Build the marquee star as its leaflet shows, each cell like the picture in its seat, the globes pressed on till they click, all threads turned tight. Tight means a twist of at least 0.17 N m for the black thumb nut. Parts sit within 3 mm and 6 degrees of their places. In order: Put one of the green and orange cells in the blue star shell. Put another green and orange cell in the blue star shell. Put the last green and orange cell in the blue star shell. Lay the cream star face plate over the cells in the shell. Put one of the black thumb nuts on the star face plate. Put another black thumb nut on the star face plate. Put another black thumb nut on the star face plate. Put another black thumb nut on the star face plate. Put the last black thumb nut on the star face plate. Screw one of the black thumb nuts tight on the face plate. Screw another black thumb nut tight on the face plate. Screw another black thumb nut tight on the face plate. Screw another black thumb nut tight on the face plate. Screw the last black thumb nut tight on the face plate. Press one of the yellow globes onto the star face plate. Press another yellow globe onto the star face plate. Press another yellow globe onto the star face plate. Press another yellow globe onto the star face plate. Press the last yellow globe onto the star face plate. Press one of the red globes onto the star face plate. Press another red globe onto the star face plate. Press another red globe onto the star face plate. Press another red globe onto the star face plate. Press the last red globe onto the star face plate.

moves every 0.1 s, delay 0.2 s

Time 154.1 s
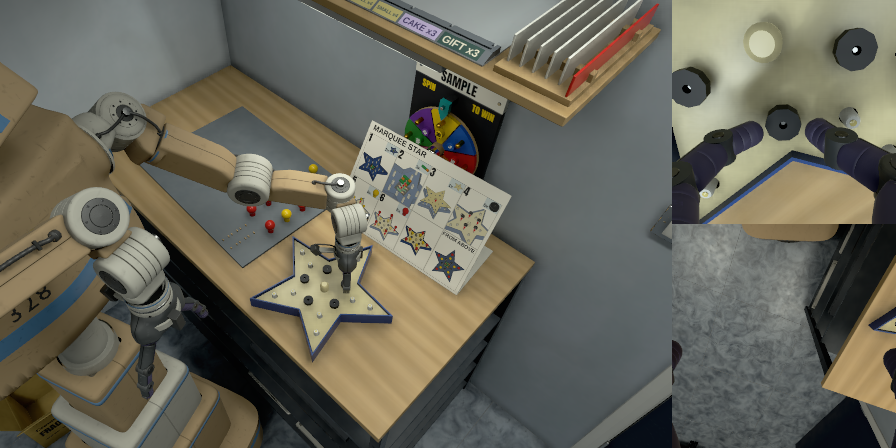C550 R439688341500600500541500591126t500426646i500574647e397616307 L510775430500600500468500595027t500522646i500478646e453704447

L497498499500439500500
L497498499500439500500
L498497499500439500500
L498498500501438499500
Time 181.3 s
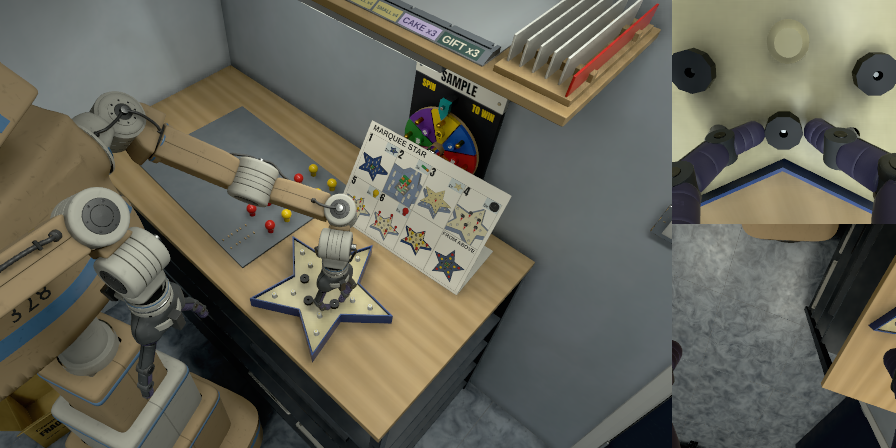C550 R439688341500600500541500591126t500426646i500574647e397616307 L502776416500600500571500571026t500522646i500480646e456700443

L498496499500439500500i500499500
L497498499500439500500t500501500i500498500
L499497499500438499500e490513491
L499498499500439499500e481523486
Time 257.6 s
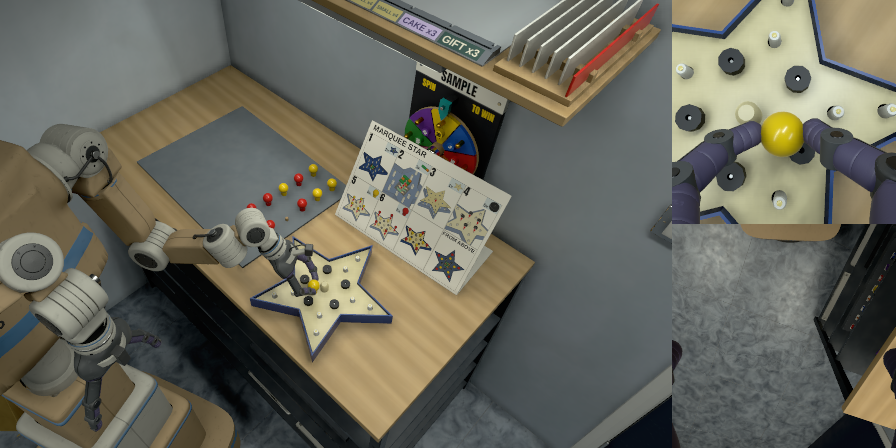C550 R419698333500600500541500591126t500426646i500574647e377626299 L491766413553584490481500402023t500519645i500480646e398738425

L501504492
hold
hold
hold
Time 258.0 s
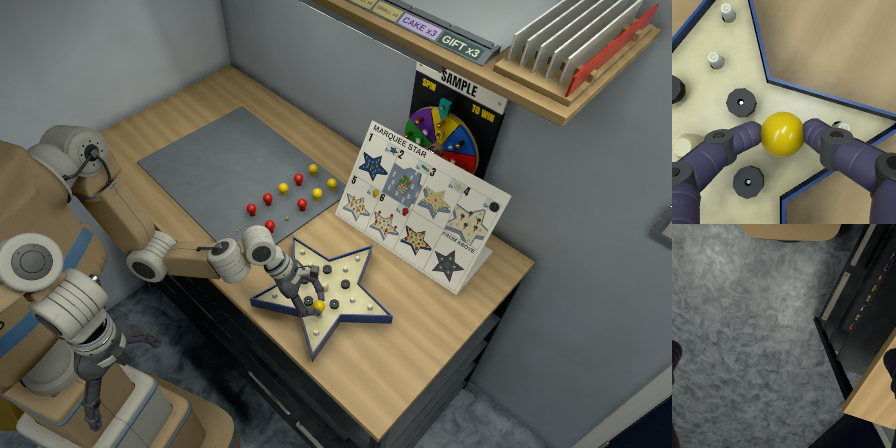C550 R419698333500600500541500591126t500426646i500574647e377626299 L493768408553584488478500403023t500519645i500480646e399737421

L498500499
L498501498
L498502499
L498502499
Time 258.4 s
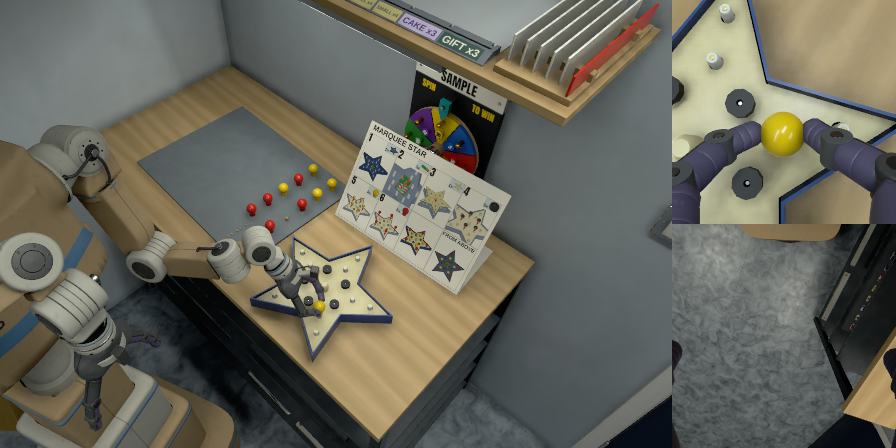C550 R419698333500600500541500591126t500426646i500574647e377626299 L493769408553584488478500403023t500519645i500480646e398737421

L498503499
L499504500
L499502500
hold
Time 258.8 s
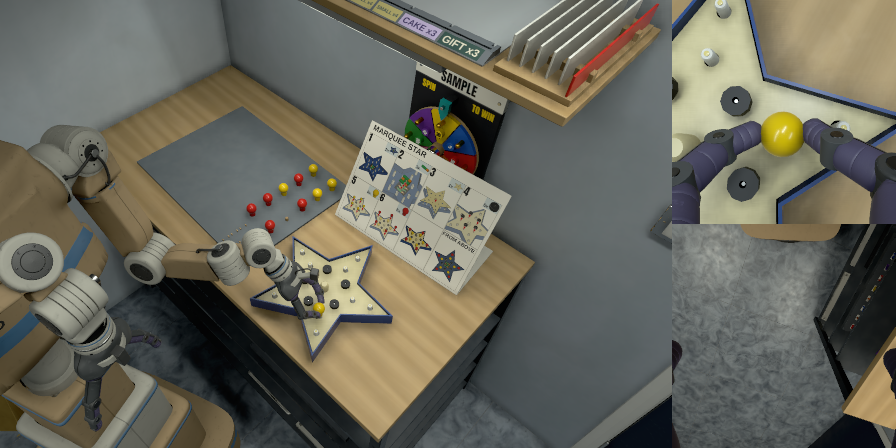C550 R419698333500600500541500591126t500426646i500574647e377626299 L492771408553584488478500403023t500519645i500480646e398737419

hold
hold
L498501500t500477490i500533483
L498505500t500464479i500549465
L499508499t500459473i500555455
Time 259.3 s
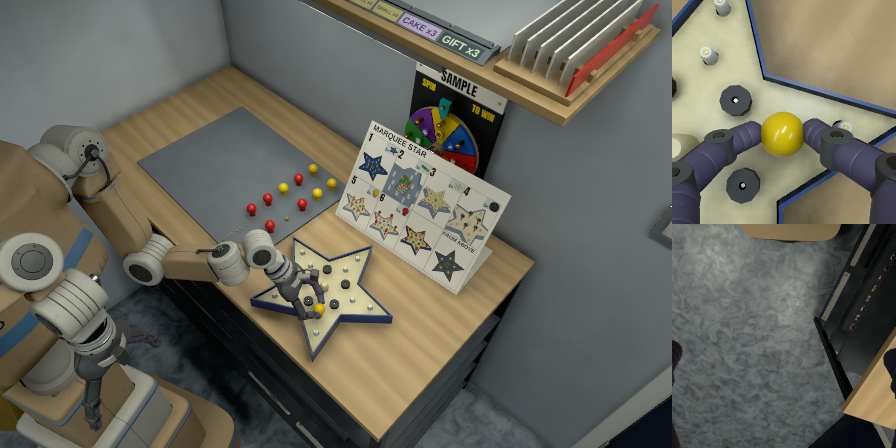C550 R419698333500600500541500591126t500426646i500574647e377626299 L492771408553584488478500403023t500519645i500480646e397737419

L499509499t500460472i500555454
L498511500t500460473i500555455
L498515500t500461474
L498515500t500461473
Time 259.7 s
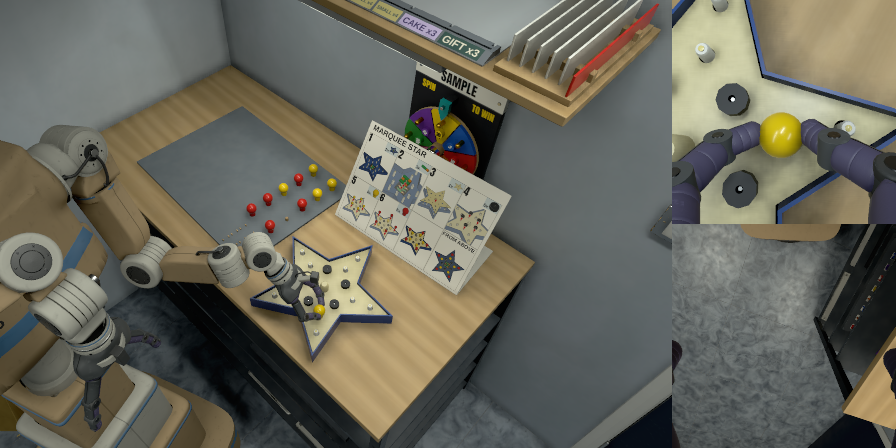C550 R418698332500600500541500591126t500426646i500574647e377626299 L493774408554583488478500402020t500516644i500479645e396737417

L498515501
hold
hold
L498509502
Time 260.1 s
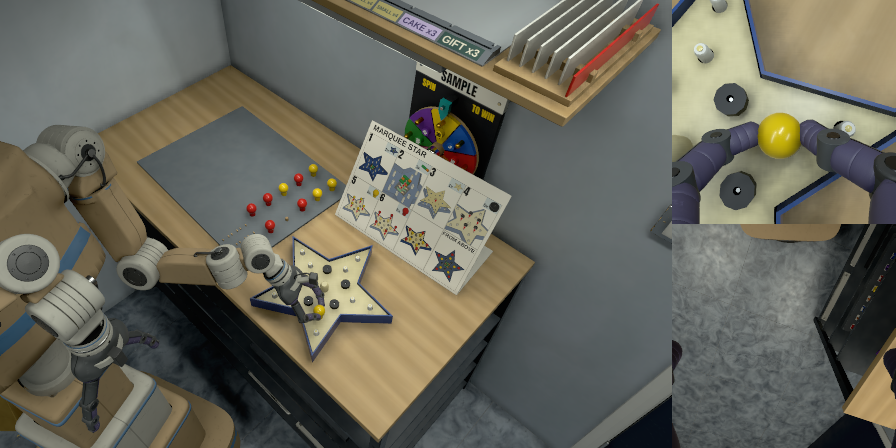C550 R418698332500600500541500591126t500426646i500574647e377626299 L493774407555583488478501403020t500516643i500479645e396737416

L498503502
L499498502
L498495501
L498494501
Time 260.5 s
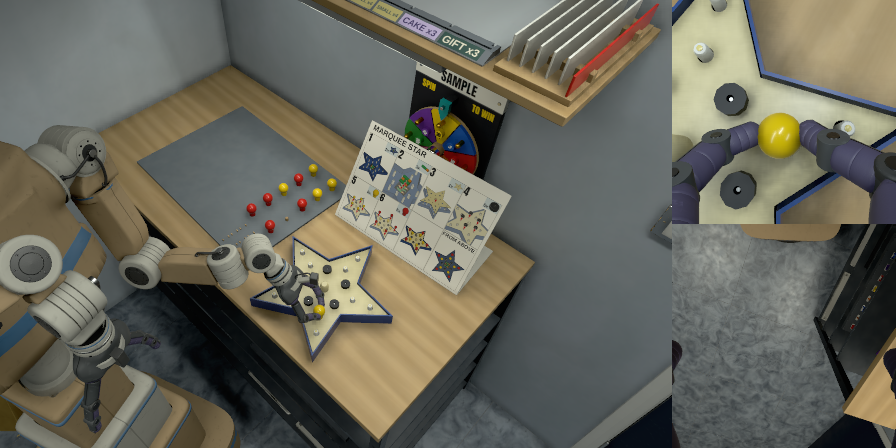C550 R419699332500600500541500591126t500426646i500574647e377626299 L493774408553584488478501403020t500516644i500479645e397737417

hold
hold
hold
hold
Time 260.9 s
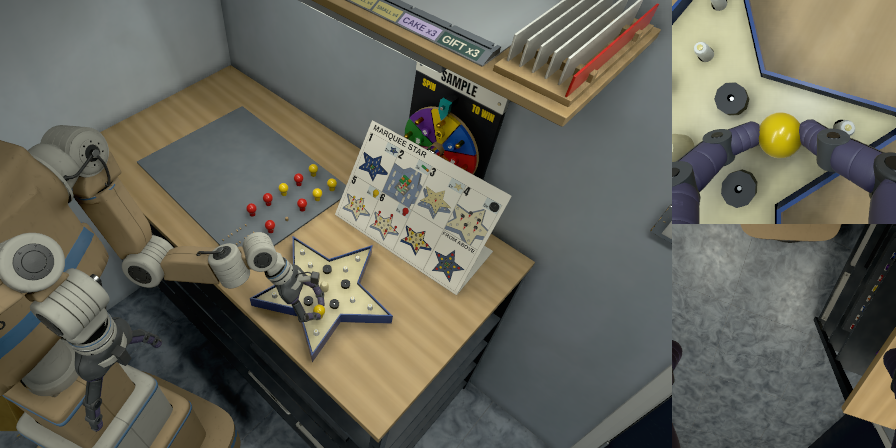C550 R419698332500600500541500591126t500426646i500574647e376626299 L492773408553584488478500403020t500516644i500479645e397737418

hold
L499499500t500476488i500537481
L499501500t500498499i500504499
Lt500502500i500498500
Lt500502500i500497500
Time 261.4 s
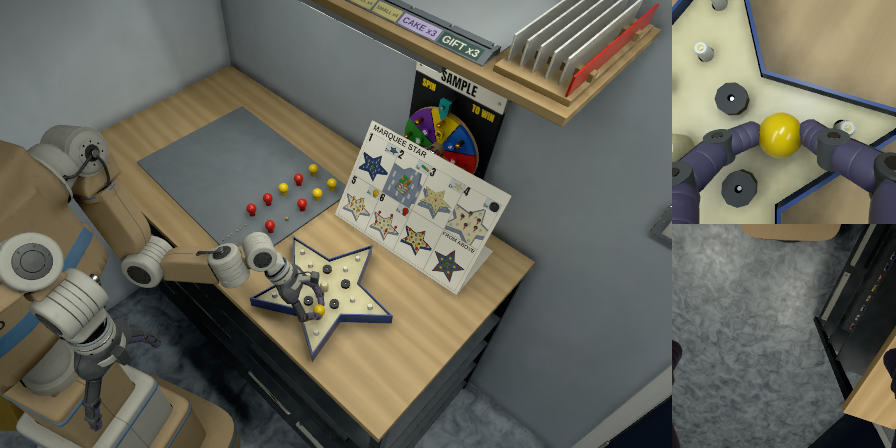C550 R419698333500600500541500591126t500426646i500574647e377626299 L493773408553584488478500403022t500517644i500479646e397737418

hold
L498498500
L498491501500499500500t500502500i500498500
L498483505
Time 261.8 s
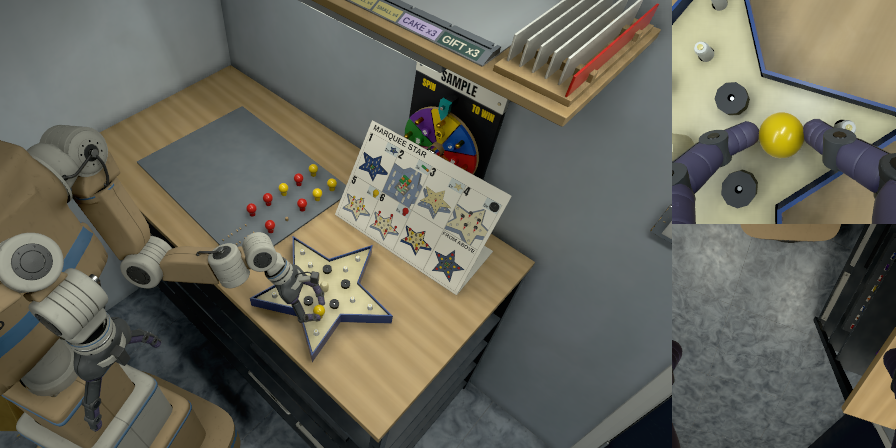C550 R419698332500600500541500591126t500426646i500574647e377626299 L492773408553584488478500402027t500520644i500476646e397737417

L498477518500497500500t500502499i500499500
L497476534500494500500t500504500i500499500
L497483549500490500500t500504501i500499501
L496491560500488500500t500504502
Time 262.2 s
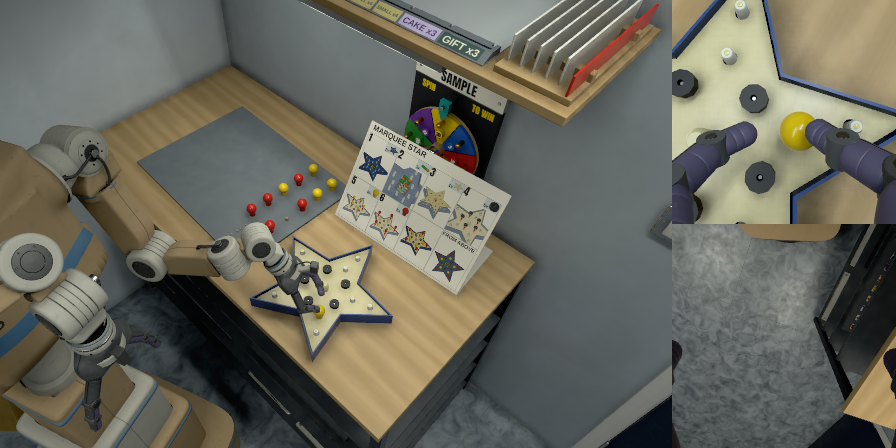C550 R419698332500600500541500591126t500426646i500574647e377626299 L492766415553584491482500402031t500523644i500475646e399738425

L496497565500486500500i500499501
L496498563500484500500t500502501i500499500
L496498563500483500500
L496498564501482500500
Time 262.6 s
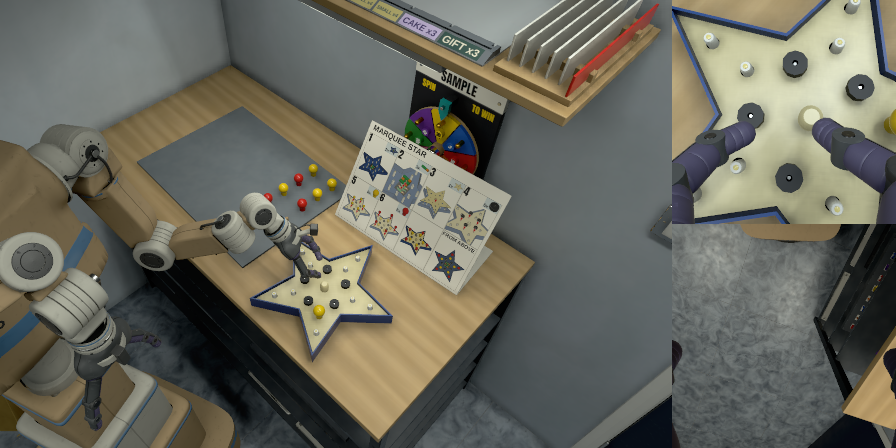C550 R419698333500600500541500591126t500426646i500574647e377626299 L491764441554584500501499400037t500527646i500474647e400738431

L496498564501482500500
L496498565501482500500
L496499564501483500500
L496499565501483500500
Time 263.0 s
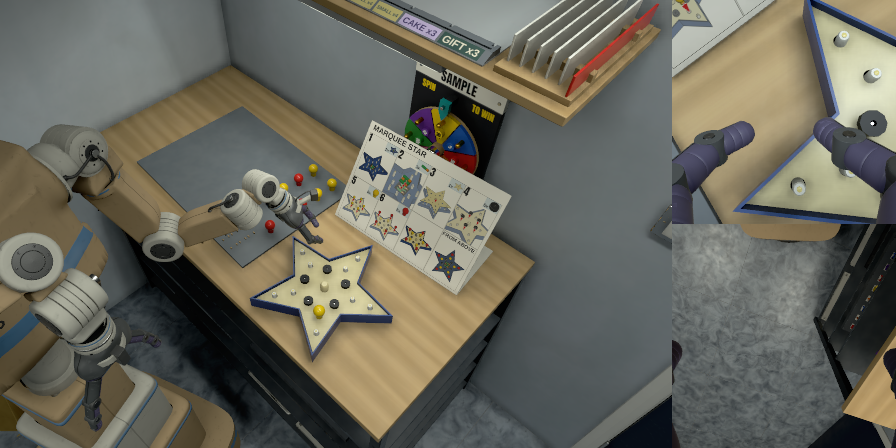C550 R419698333500600500541500591126t500426646i500574647e377626299 L491764468552584513526499403038t500527646i500473646e403737437

L496498564501484500500
L496499564501485500500
L497505557501488500500e518488515
L497510549501491500500
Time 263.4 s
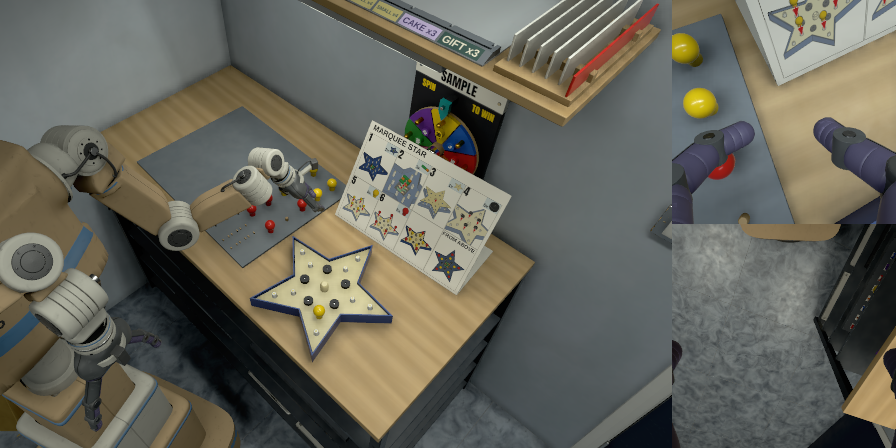C550 R419698333500600500541500591126t500426646i500574647e377626299 L490764495548584525547500412038t500527646i500473646e411733443

L497514533501494500500
L498514517501496499500
L499508505
L499502501
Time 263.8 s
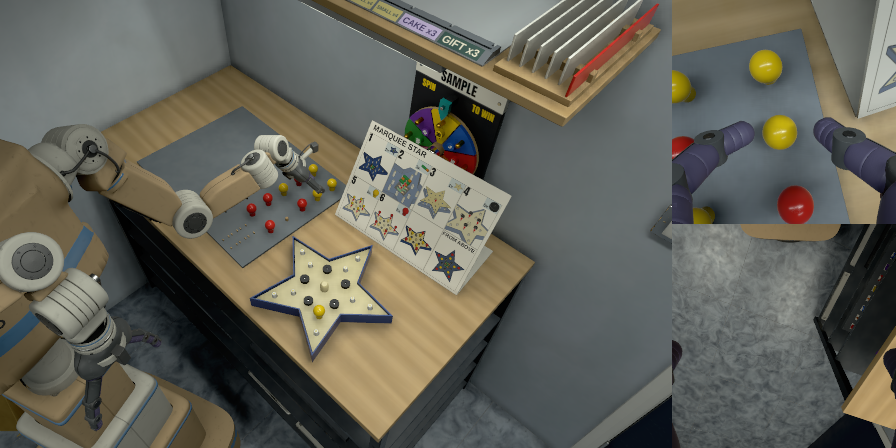C550 R419698333500600500541500591126t500426646i500574647e376626299 L489770510545584530555500417038t500527646i500473646e416729446

hold
hold
L498505499
L498512498
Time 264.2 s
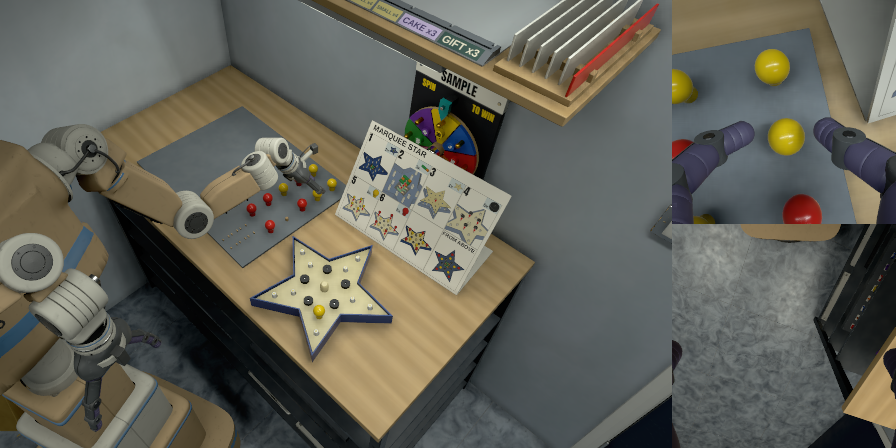C550 R419698333500600500541500591126t500426646i500574647e376626299 L489771511545584531556500417038t500527646i500473646e416729446

L498515498
L498514499t500495500i500505500
L498508500500500500500
L499502499t500495500
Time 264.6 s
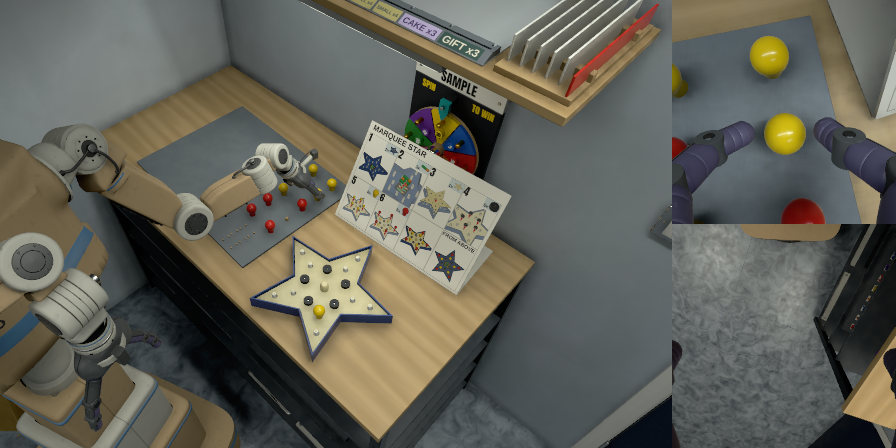C550 R419698333500600500541500591126t500426646i500574647e376626299 L489778510545584530556500417034t500525646i500475646e416729444

Lt500495500i500505500
Lt500495500i500505500
Lt500495500
Lt500496498i500507498
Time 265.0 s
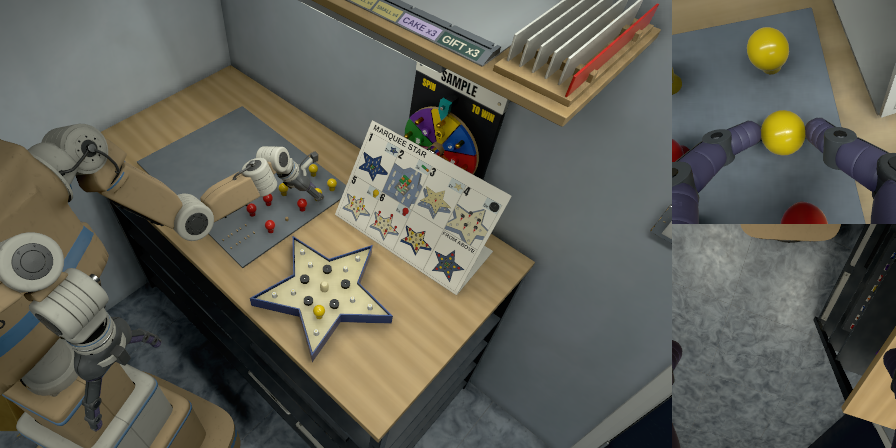C550 R419698333500600500541500591126t500426646i500574647e376626299 L489778510545584530556500417026t500521646i500478647e416729444

Lt500491497i500514495
Lt500488495i500520492
L499494499t500488495
L499486498500501500500t500487495i500520492
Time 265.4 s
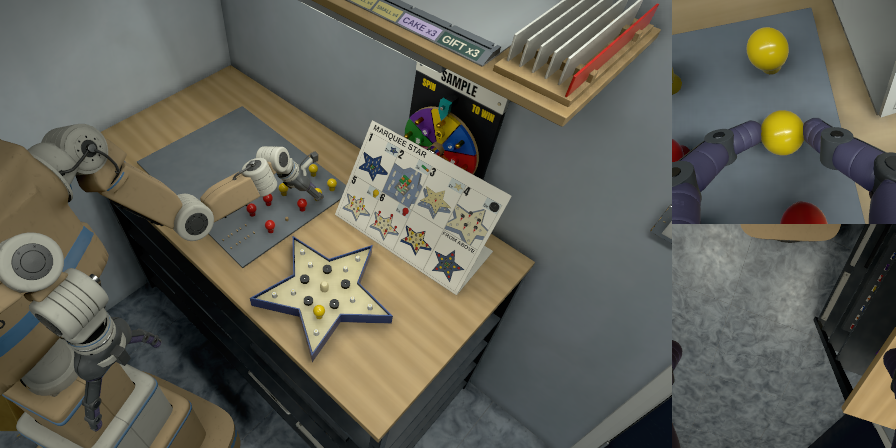C550 R419698333500600500541500591126t500426646i500574647e376626299 L489778510545584530556500417023t500519646i500480646e416729444

L501478489500503500500
L505475473500505500500
L510478456500508500500
L514483443500511500500
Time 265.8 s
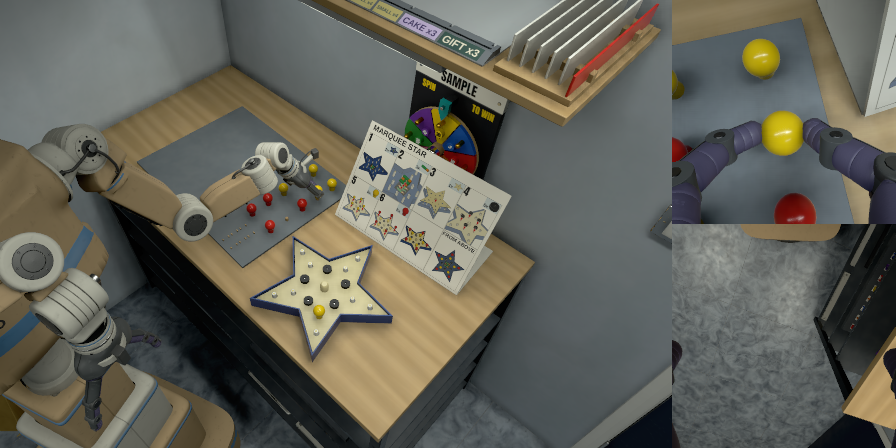C550 R419698333500600500541500591126t500426646i500574647e376626299 L491770503547584528552500414023t500519646i500480646e415730443

L516488438500514500500
L516493436499516500500
L516495435499517500500
L516497437500517500500
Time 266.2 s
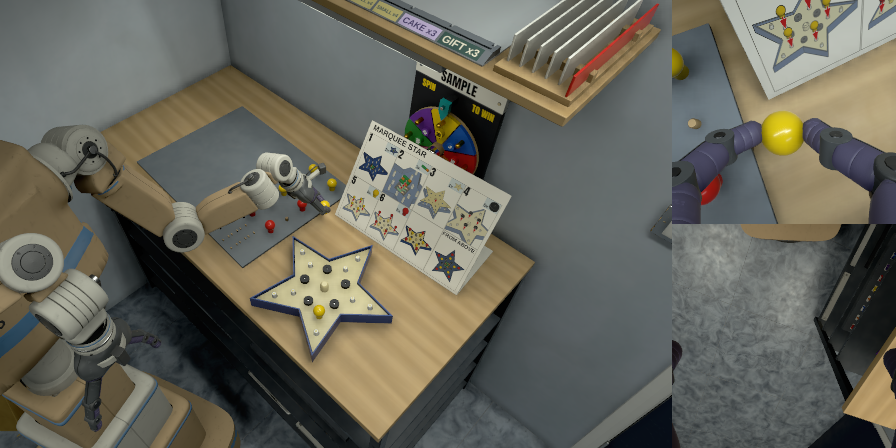C550 R419698332500600500541500591126t500426646i500574647e377626299 L498767477551584518534500406023t500519646i500480646e412733437

L516498435500517500500
L517498434499517500500
L516498436499516500500
L516498435499516499500
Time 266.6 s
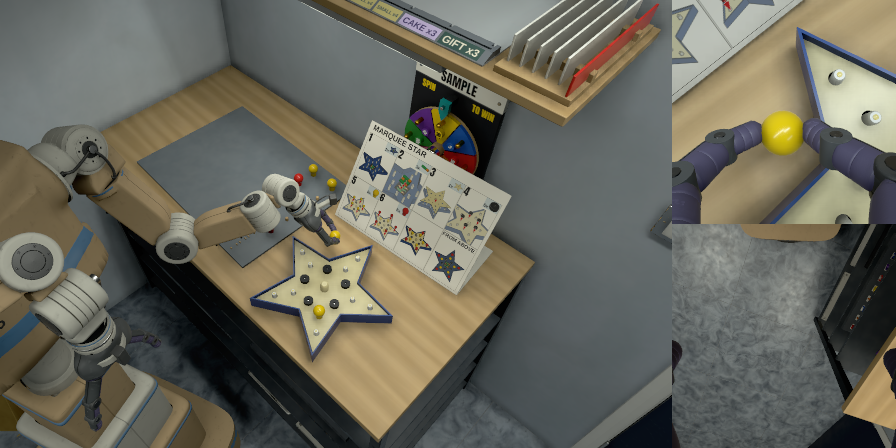C550 R419698333500600500541500591126t500426646i500574647e377626299 L505767451554584506511500401023t500519646i500480646e412732429

L515499439500514499500
L514498443500511499500e508491483
L511500454500508500500e508492487
L507502468499505500500
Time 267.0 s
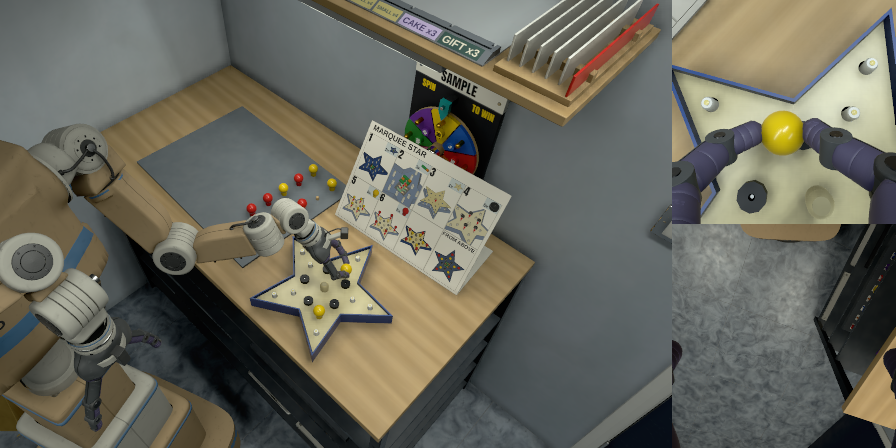C550 R419698332500600500541500591126t500426646i500574647e377626299 L511767428554584497494501400023t500519646i500480646e414730421

L503502483
L500500494
hold
L498498500500501499500
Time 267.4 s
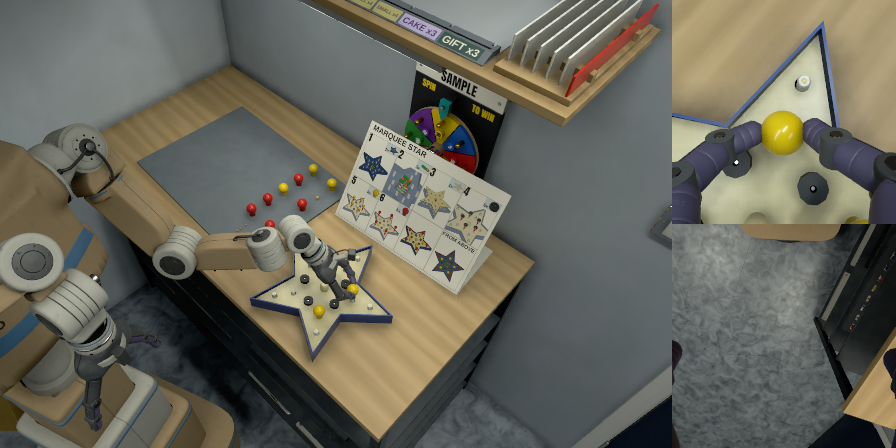C550 R419698333500600500541500591126t500426646i500574647e376626299 L513768419554584494489500401023t500519646i500480646e416728417

hold
L499498499500500500500
L499498499
hold
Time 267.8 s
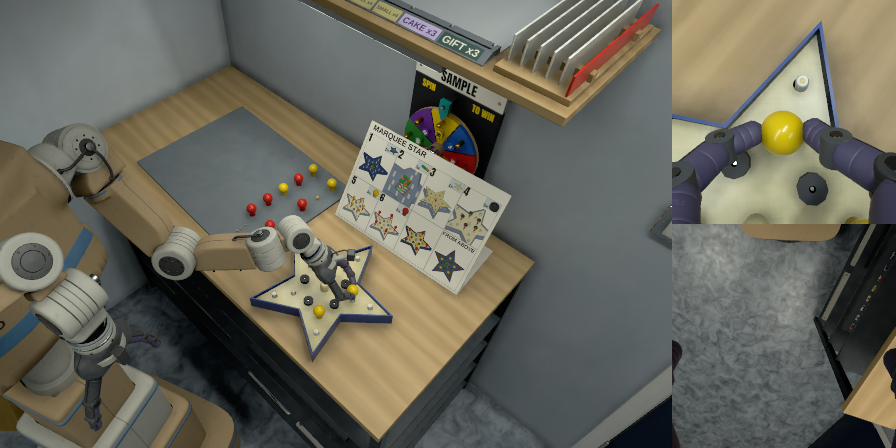C550 R419698333500600500541500591126t500426646i500574647e376626299 L513768419554584494489500401023t500519646i500480646e415728417

hold
L499499499
L499500498
L499502498
L498503499
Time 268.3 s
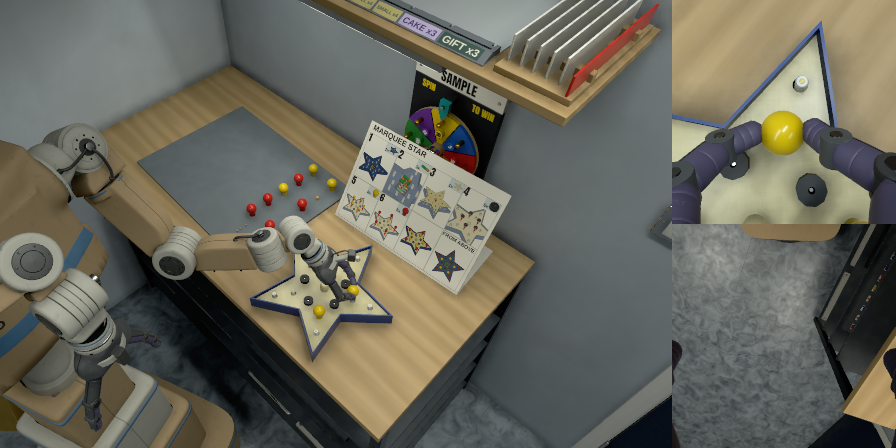C550 R419698333500600500541500591126t500426646i500574647e376626299 L513769419554584494489500401023t500519646i500480646e416728417

L498504500
L498502500
hold
hold
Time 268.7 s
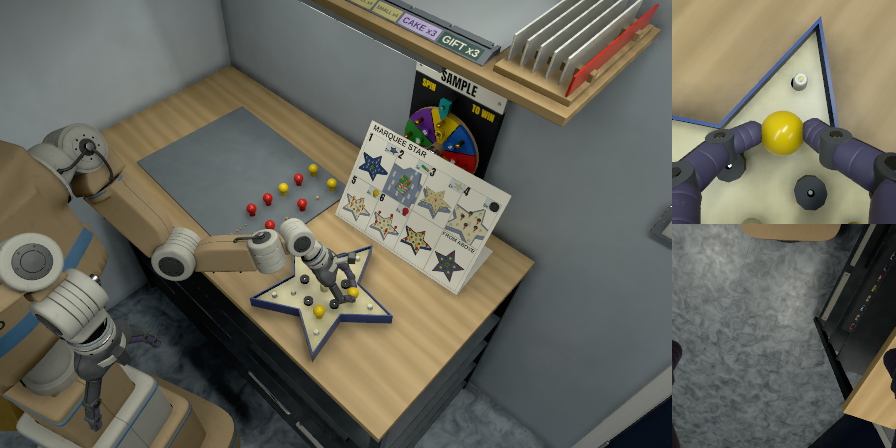C550 R419698333500600500541500591126t500426646i500574647e376626299 L513771419554584494489500401023t500519646i500480646e415728416

L499502500t500483493i500526489
L499505500t500470484i500543474
L498508499t500459472i500555454
L498509499t500459471i500555453
L498511500t500459472
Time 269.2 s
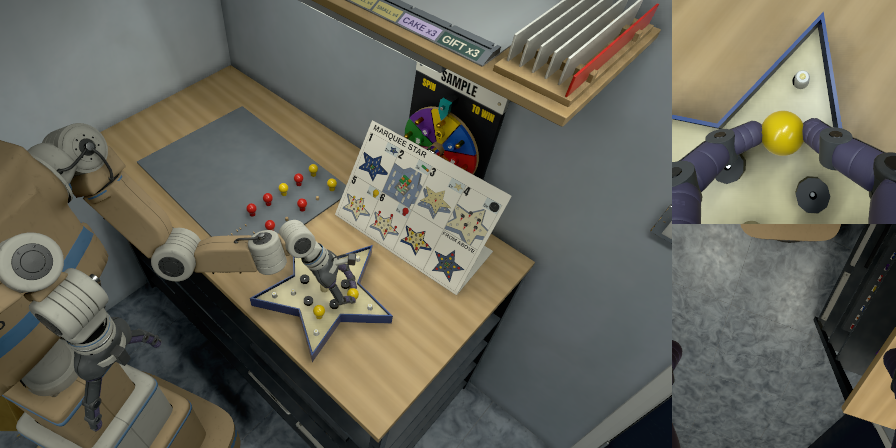C550 R419698333500600500541500591126t500426646i500574647e376626299 L513773419554584494489500401021t500518645i500481646e415728416

L498514500t500460473
L498515500i500556455
L498515500
hold
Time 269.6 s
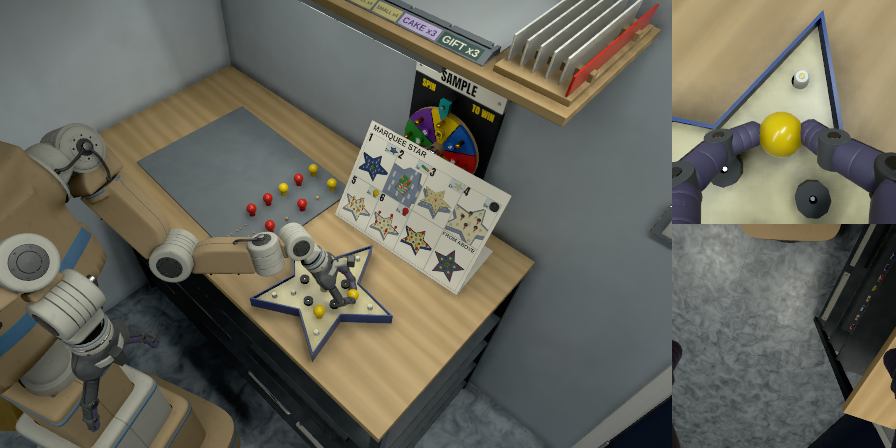C550 R418698332500600500541500591126t500426646i500574647e377626299 L513774419556583494489500401020t500516644i500480645e415728415

hold
L498508501
L498502501
L498498500
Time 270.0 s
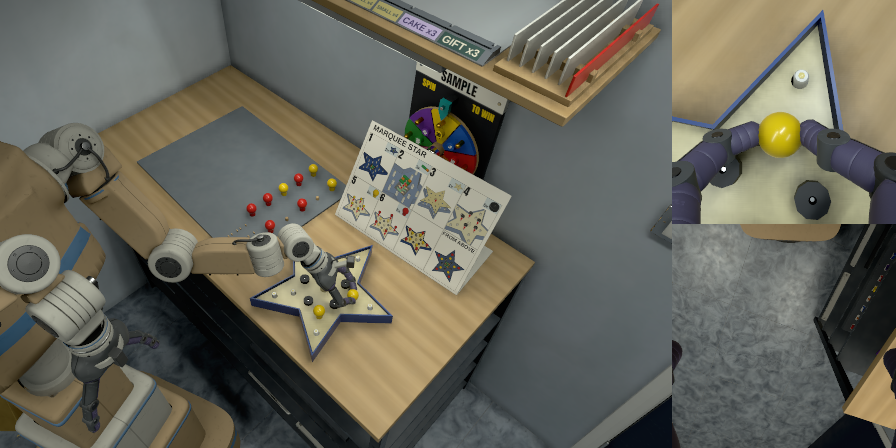C550 R418699332500600500541500591126t500426646i500574647e377626299 L513774419556583494489501401020t500516644i500480646e415728415

L498494500
L498493500
hold
hold
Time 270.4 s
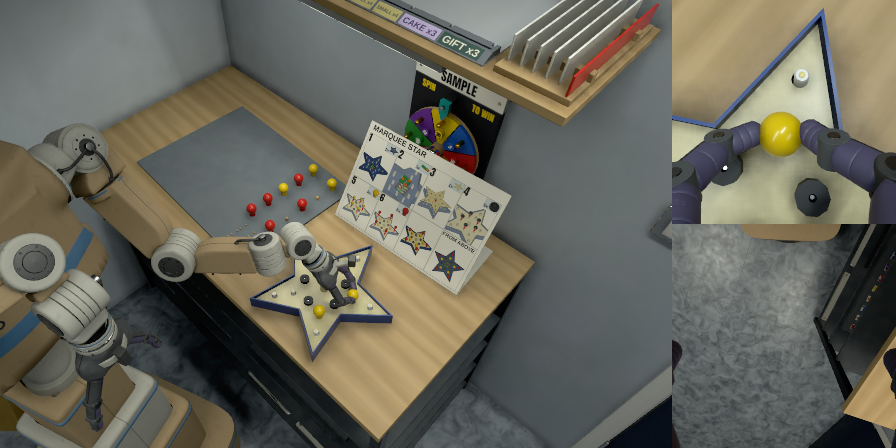C550 R419699333500600500541500591126t500426646i500574647e377626299 L513773419554584494489500401020t500517644i500480646e415728416

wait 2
L498496499
L498497499t500474486i500540477
L498499499t500495498i500508498
L498500500t500502500i500499500
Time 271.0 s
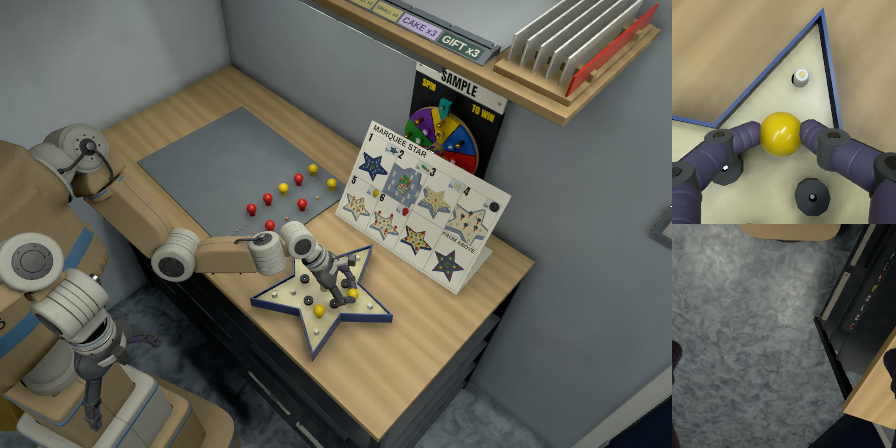C550 R419698333500600500541500591126t500426646i500574647e376626299 L513773419554584494489500401020t500516644i500480646e415728416

L498499500t500503500i500497500
Lt500503500i500497500
Li500498500
hold
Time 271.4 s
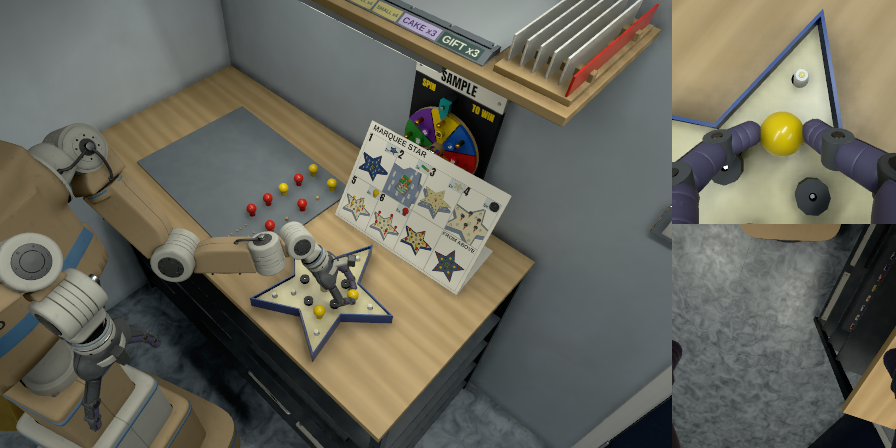C550 R419698332500600500541500591126t500426646i500574647e376626299 L513773419554584494489500401027t500521645i500477646e415728416

Lt500501500
L498495500t500505501i500497500
L497487500t500505501
L494479507500498500500
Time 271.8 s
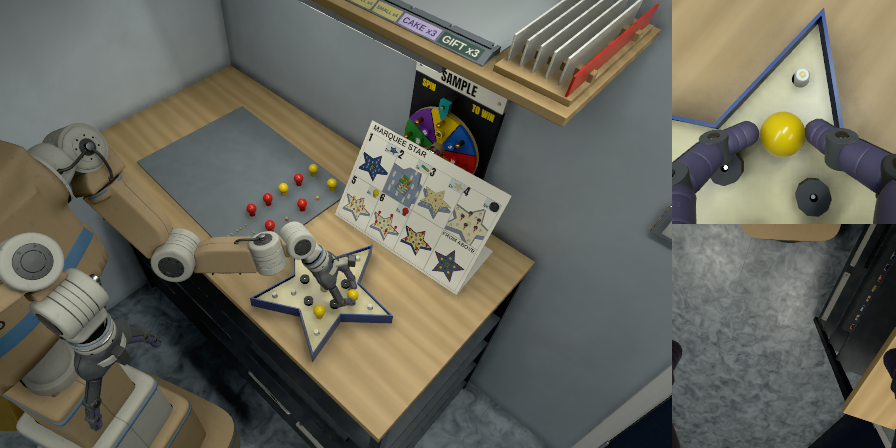C550 R419698333500600500541500591126t500426646i500574647e376626299 L513773419554584494489500401029t500522645i500476646e415728416

L488473522500496500500t500502500
L482473538500493500500
L477478550500491500500t500501500
L476485558500489500500
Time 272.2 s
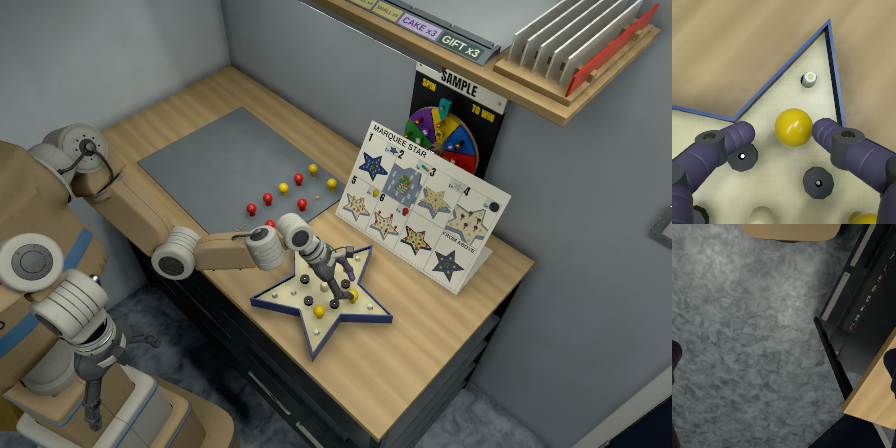C550 R419698332500600500541500591126t500426646i500574647e376626299 L510765425554584496493500400037t500527646i500473646e414730422

L477491563500487500500
L480495565501486501500
L483497563501485501500
L486498564500484500500
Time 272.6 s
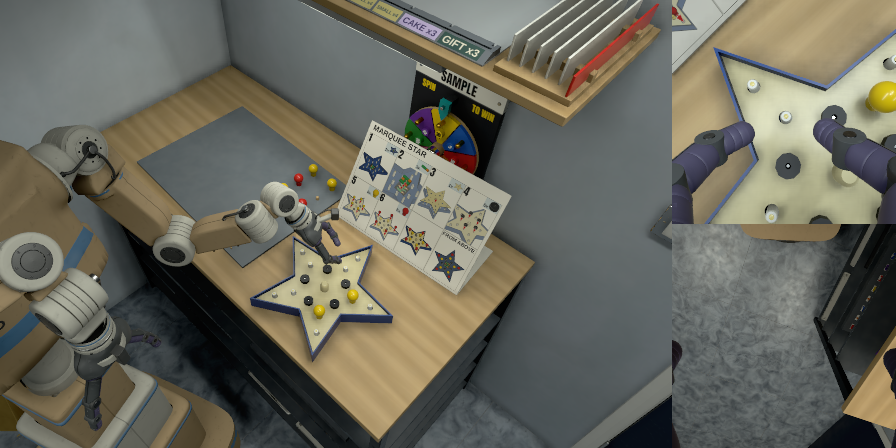C550 R419698333500600500541500591126t500426646i500574647e376626299 L502760449555584504509499400038t500527646i500473646e411734433

L489498564500484500500
L492498565501485500500
L495499565501485500500
L498501567501485500500
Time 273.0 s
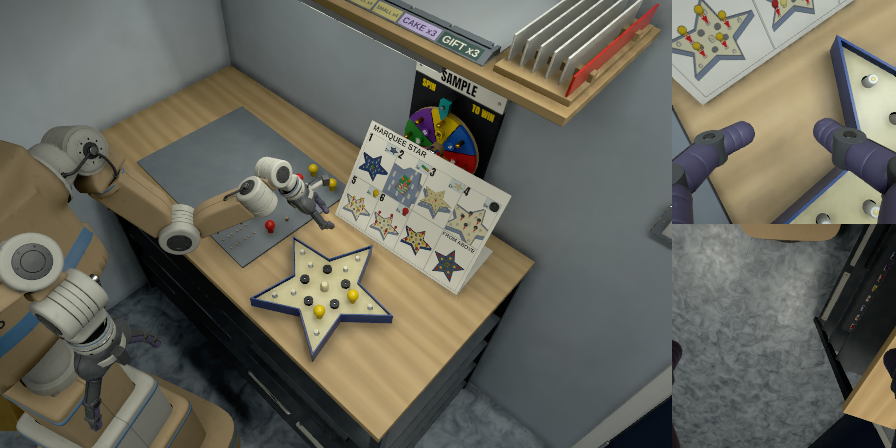C550 R419698333500600500541500591126t500426646i500574647e376626299 L497760480552584517533499405038t500527646i500473646e413732440

L501504566501486500500
L503509563501488500500
L505515557501490500500
L505518544501492500500
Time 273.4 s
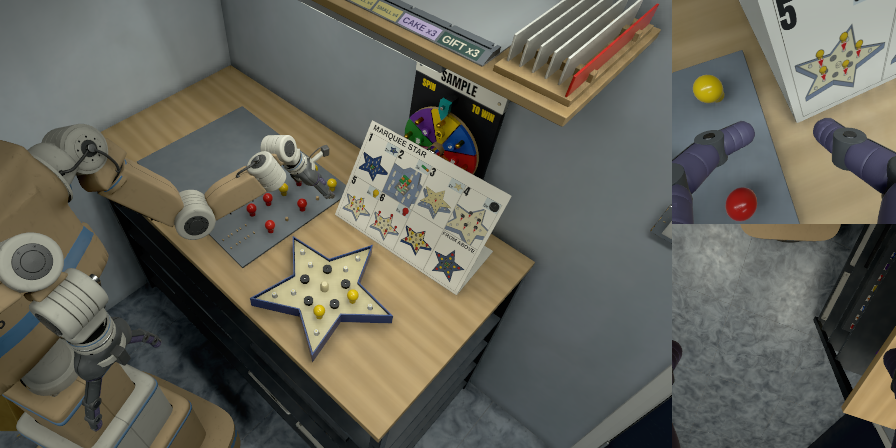C550 R419698333500600500541500591126t500426646i500574647e376626299 L497762504548584526549499413038t500527646i500473646e422724448

L503518527501495500500
L501514512501497499500
L500507503
hold
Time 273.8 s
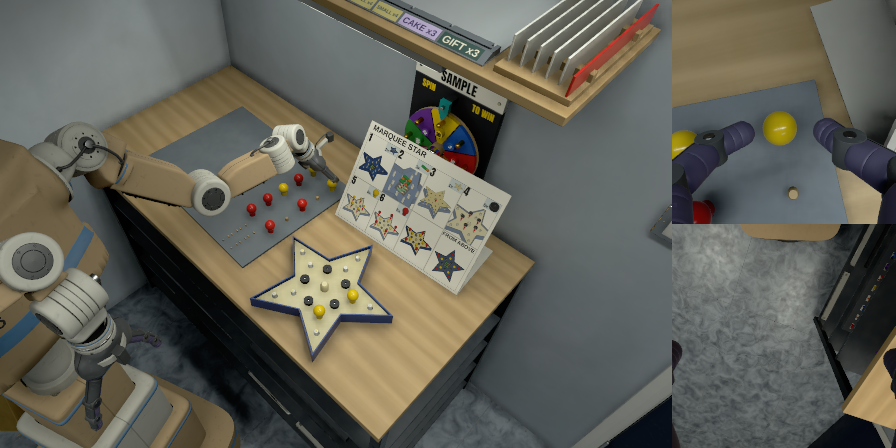C550 R419698333500600500541500591126t500426646i500574647e376626298 L499770520544584531557500418038t500527646i500473646e427718454

hold
hold
hold
hold
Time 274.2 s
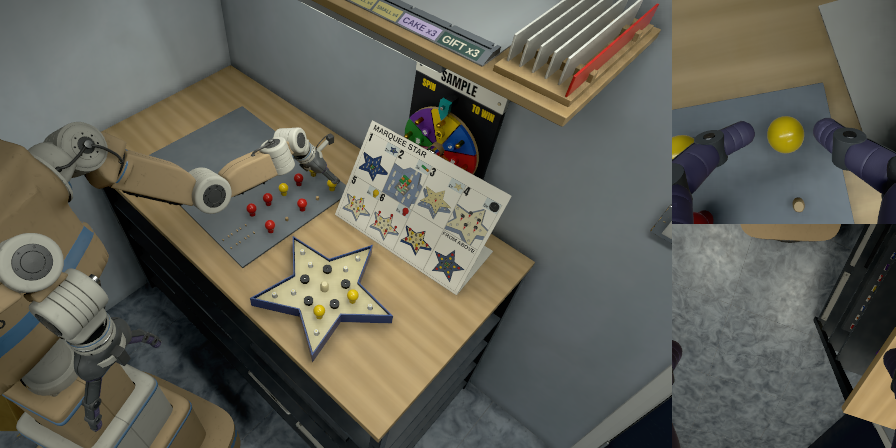C550 R419698333500600500541500591126t500426646i500574647e376626298 L500771521545584531557500418038t500527646i500473646e427718454

hold
L498497498
hold
L498498499
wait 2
L499503500
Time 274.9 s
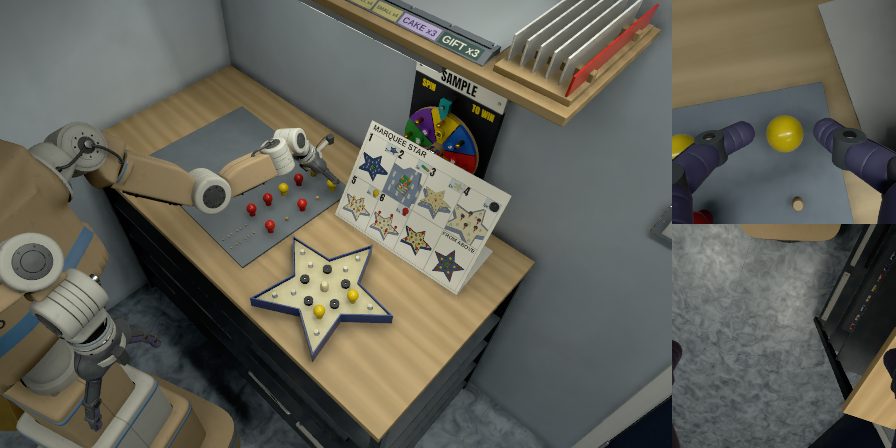C550 R419698333500600500541500591126t500426646i500574647e376626298 L500771520545584531557500418038t500527646i500473646e427718454

L499510500
L499515500500501500500
L499514499t500498500i500503500
L498509499500500500500t500496500i500505500
